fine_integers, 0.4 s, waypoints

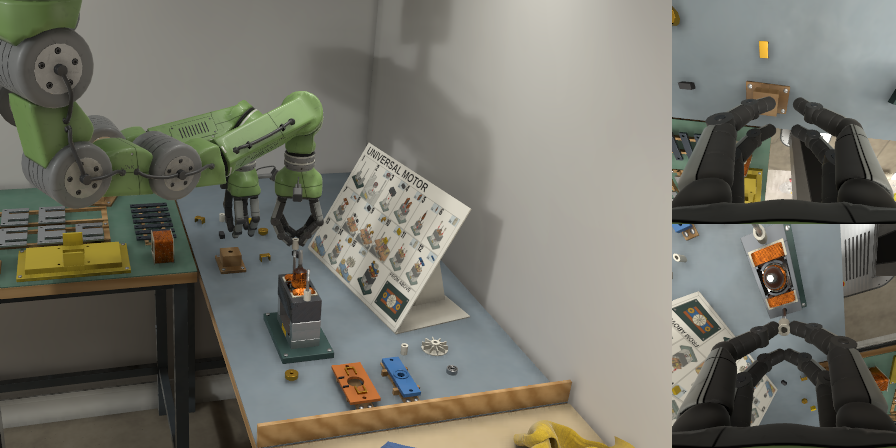R 531 33 998, 0 0 -100, -96 26 0, 8, tips 18 -11 146, 18 13 146, -18 6 145, -18 -5 145. L 469 269 910, 0 0 -100, 10 -99 0, 19, tips 18 17 146, 18 -17 146, -18 -17 146, -18 17 147. Base. Camera 123 -1384 1703, 30 86 -42, 95 -30 7
53144,3299,99812,-19041,24933,19,784,1825,-1131,14572,1842,1254,14564,-1842,554,14541,-1842,-532,14546,46874,26932,90960,31352,1626,-29,1866,1813,1734,14644,1842,-1733,14612,-1842,-1715,14635,-1842,1719,14666,0,0,0

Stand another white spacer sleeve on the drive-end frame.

53203,3264,97447,-18939,25102,-42,0,1825,-140,14133,1842,-185,13928,-1842,-736,13867,-1842,758,13871,46876,26859,91014,31356,1626,-31,1840,1813,1684,14667,1842,-1721,14616,-1842,-1807,14646,-1842,1833,14676,36,10,1
